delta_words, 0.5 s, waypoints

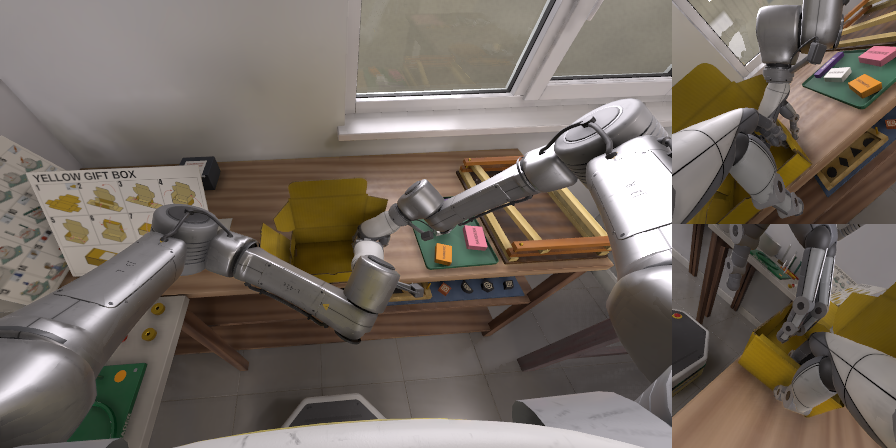R 98 678 434, -6 100 0, -98 -6 -18, 3, tips 18 44 132, 24 64 135, 6 63 134, -11 63 130. L 85 608 331, 0 100 8, -6 9 -99, 87, tips 10 0 134, 25 -103 135, 7 -103 136, -11 -103 131. Base. Camera 702, 0 78 63, 100 0 0

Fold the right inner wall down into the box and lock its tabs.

R down 1 tipaway 0 close 3t492527487i498482493m499492496r500499500 L left 3 down 8 near 1 tipaway 0 close 1t500499500i500501500m500500499r500500500 B500500500
